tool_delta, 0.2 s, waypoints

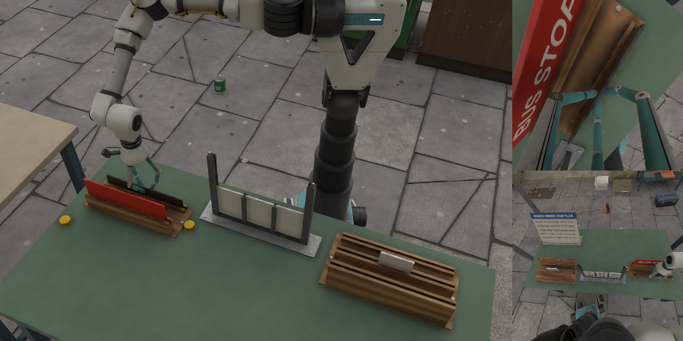R -361 1179 1025, 0 100 0, 39 0 92, 13, tips 0 -6 199, 13 8 199, -14 8 199. Base. Camera 1223, 0 73 68, 100 0 0

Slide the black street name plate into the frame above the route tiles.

R493499452500500500487t500506498i498495499m502494499 B500500500
